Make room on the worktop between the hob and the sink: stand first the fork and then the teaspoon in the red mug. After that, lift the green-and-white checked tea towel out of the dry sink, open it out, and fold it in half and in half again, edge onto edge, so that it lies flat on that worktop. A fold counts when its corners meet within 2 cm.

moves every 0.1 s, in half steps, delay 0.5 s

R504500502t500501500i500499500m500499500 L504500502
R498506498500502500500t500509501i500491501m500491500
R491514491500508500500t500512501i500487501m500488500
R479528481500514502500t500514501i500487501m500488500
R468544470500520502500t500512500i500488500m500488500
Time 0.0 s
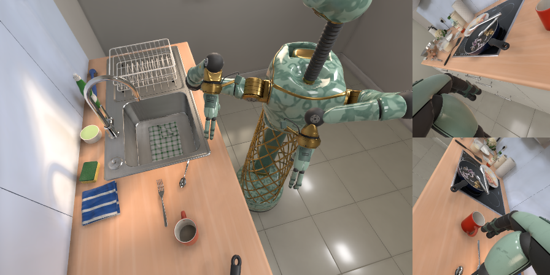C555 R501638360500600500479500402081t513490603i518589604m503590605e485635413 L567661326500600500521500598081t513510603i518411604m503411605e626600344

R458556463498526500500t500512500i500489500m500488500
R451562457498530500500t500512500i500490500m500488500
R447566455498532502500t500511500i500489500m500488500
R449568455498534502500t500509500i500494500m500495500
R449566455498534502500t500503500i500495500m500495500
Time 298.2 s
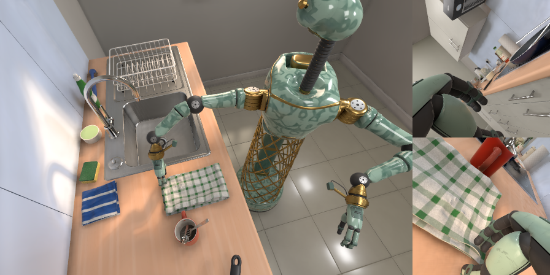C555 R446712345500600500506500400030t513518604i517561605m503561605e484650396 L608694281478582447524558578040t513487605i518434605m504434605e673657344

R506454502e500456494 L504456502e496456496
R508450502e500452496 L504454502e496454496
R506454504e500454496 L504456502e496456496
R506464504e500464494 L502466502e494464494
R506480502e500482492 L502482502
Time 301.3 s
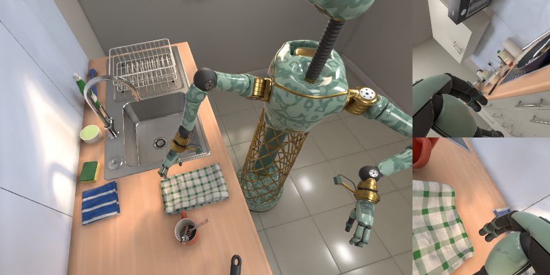C555 R458697347492600495423491437072t513496604i518581605m503582605e499608380 L608680281478582447524558578040t513487605i518434605m504434605e673643344

R502498502
hold
hold
hold
hold
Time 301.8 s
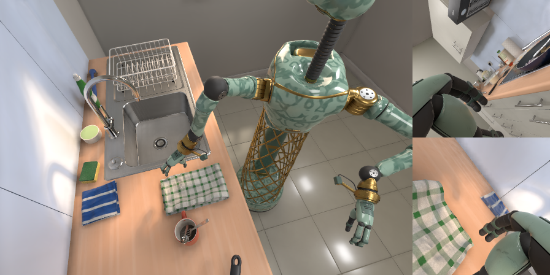C555 R460697347490599495412489455072t513496604i518581605m503582605e505607372 L608680281478582447524558578040t513487605i518434605m504434605e673643344

R500500502
R498500502
hold
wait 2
R512502499500500498500
R527506492502500496500
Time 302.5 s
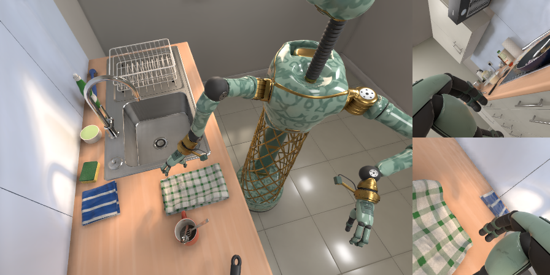C555 R460697347490599495412489454072t513496604i518581605m503582605e505607372 L608680281478582447524558578040t513487605i518434605m504434605e673643344

R543514483502498494500
R555520477502496492500
R560528476504496492500
R555536477504496492500
R537538486
R514536497
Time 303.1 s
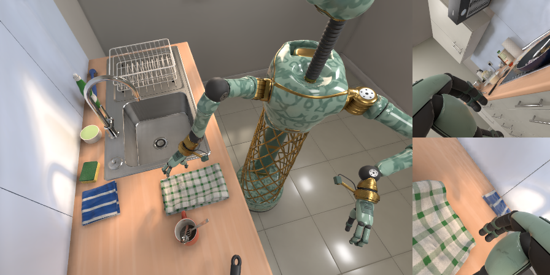C555 R464698345492600496412491454072t513496604i518581605m503582605e507608369 L608680281478582447524558578040t513487605i518434605m504434605e673643344

R502528502
R500516504
R500510502
R500510502
hold
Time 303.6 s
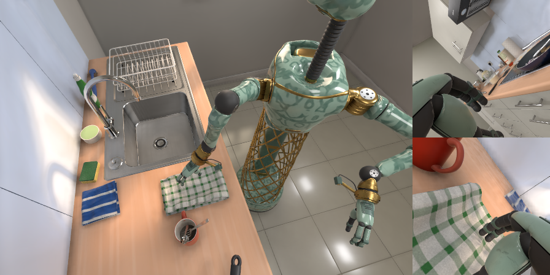C555 R477708340498600499413498451072t513496604i518581605m503582605e512614361 L608680281478582447524558578040t513487605i518434605m504434605e673643344

hold
hold
R502500504
hold
R500502502
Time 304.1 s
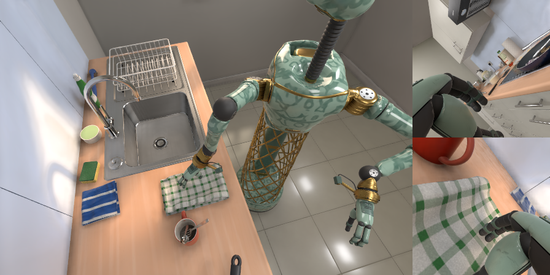C555 R476712340498600499413498451072t513496604i518581605m503582605e511617360 L608680281478582447524558578040t513487605i518434605m504434605e673643344

R500502502
Rt500501500
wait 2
R492502500
R478502497
R464502492
R453502489500502500500m501500500
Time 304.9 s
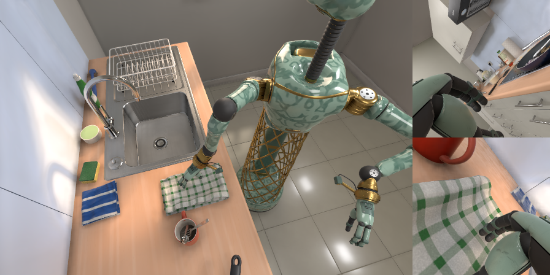C555 R477712340498600499413498451072t513497604i518581605m503582605e510617360 L608680281478582447524558578040t513487605i518434605m504434605e673643344

R447500489
R445502487
R445502487
R447502487
R447502487t500502501
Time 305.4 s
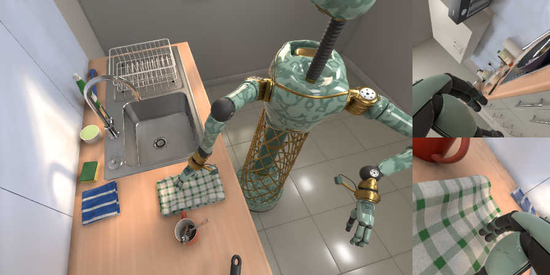C555 R470712337498600499412498452072t513496604i518581605m503582605e508619361 L608680281478582447524558578040t513487605i518434605m504434605e673643344

R447502487500502500500m499501500
R451502489
R460502492
R474502494
R490502499t500502500
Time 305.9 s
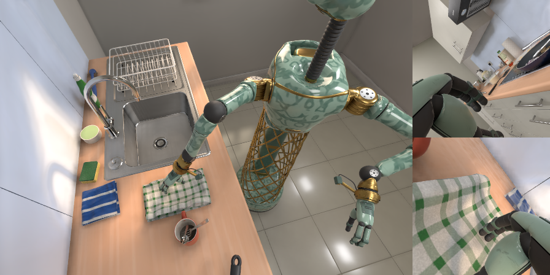C555 R454712333498600500412498452072t513496604i518581605m504581605e502625364 L608680281478582447524558578040t513487605i518434605m504434605e673643344

R498502502
hold
hold
R504488502
R502472500498502500500
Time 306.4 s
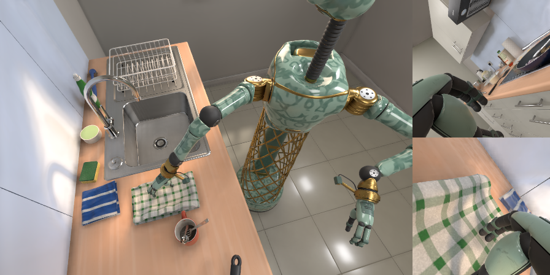C555 R445712330499600500412499453072t513497605i518581605m503582605e499632366 L608680281478582447524558578040t513487605i518434605m504434605e673643344

R500454492500504502500
R501440484502506502500t500499500
R500438470504510502500
R496446460508512504500
R498460462508510504500
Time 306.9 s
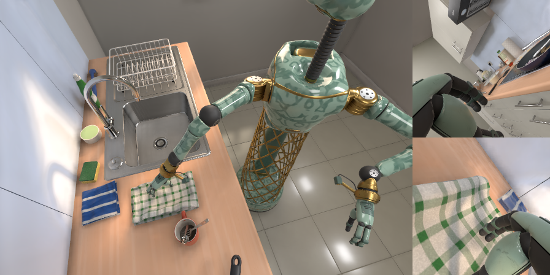C555 R445710330499600499412498453071t513498605i518581605m503582605e499629366 L608680281478582447524558578040t513487605i518434605m504434605e673643344

R502474474504508502500
R501486490
hold
hold
hold
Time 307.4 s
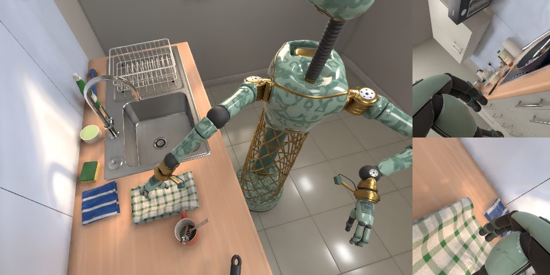C555 R443695321496600505408498461072t513497605i518581605m503582605e507628359 L608680281478582447524558578040t513487605i518434605m504434605e673643344

hold
hold
R506500504
R508500506
hold
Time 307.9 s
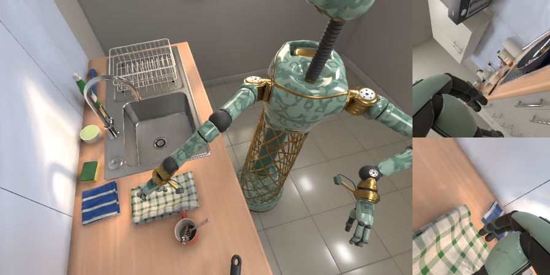C555 R443694320496600505407498463072t513497605i518581605m503582605e507629359 L608680281478582446524558578040t513487605i518434605m504434605e673643344

hold
hold
hold
Re507518490
Re513522487
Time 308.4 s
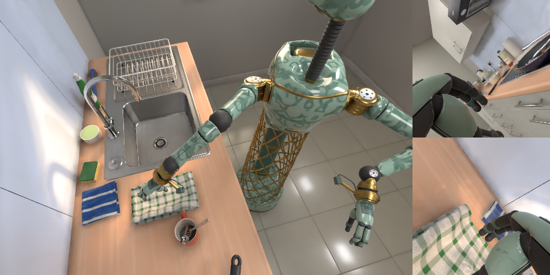C555 R443694320496600505407498463072t513497605i518581605m503582605e507629358 L608680281478582447524558578040t513487605i518434605m504434605e673643344

Re513520489
Re513526487
hold
Re511528491
Re513536489
R504498504e513534491
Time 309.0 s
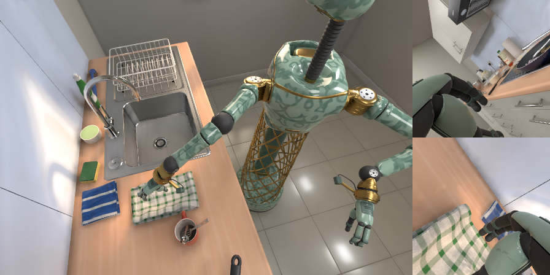C555 R443694320496600505407498463072t513497605i518581605m503582605e510631357 L608680281478582447524558578040t513487605i518434605m504434605e673643344

R509494509e512512493
R517486519498496500500e519486489
R528472532498492500500e527452490
R539462544498488500500e534428496
R551454553498486500500
